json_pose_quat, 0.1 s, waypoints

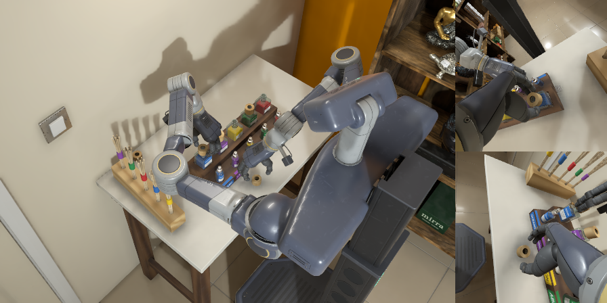R 320 -77 48, -9 -10 -99, 64 75 -13, 56, tips 15 11 124, 23 82 125, 6 82 126, -10 41 66, -22 39 59. L 483 10 141, 14 4 -99, 98 13 14, 35, tips 15 -22 125, 24 -72 125, 7 -72 125, -10 -43 56, -22 -42 51. Base. Camera -169 692 1382, 38 -47 -80, -77 -64 1
{"right": {"position": [0.320, -0.077, 0.048], "rotation": [0.026, -0.345, -0.936, 0.063], "gripper": 0.056, "thumb": [0.015, 0.011, 0.124], "index": [0.023, 0.082, 0.125], "middle": [0.006, 0.082, 0.126], "ring": [-0.010, 0.041, 0.066], "little": [-0.022, 0.039, 0.059]}, "left": {"position": [0.483, 0.010, 0.141], "rotation": [0.037, 0.656, 0.751, 0.061], "gripper": 0.035, "thumb": [0.015, -0.022, 0.125], "index": [0.024, -0.072, 0.125], "middle": [0.007, -0.072, 0.125], "ring": [-0.010, -0.043, 0.056], "little": [-0.022, -0.042, 0.051]}, "base": [0.000, 0.000, 0.000]}

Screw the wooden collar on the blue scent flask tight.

{"right": {"position": [0.320, -0.076, 0.049], "gripper": 0.055, "ring": [-0.010, 0.041, 0.065], "little": [-0.022, 0.039, 0.058]}, "left": {"position": [0.482, 0.010, 0.140], "rotation": [0.028, 0.493, 0.867, 0.068], "gripper": 0.043, "thumb": [0.015, -0.018, 0.125], "index": [0.024, -0.075, 0.125], "middle": [0.007, -0.076, 0.125], "ring": [-0.010, -0.042, 0.060], "little": [-0.022, -0.041, 0.054]}}
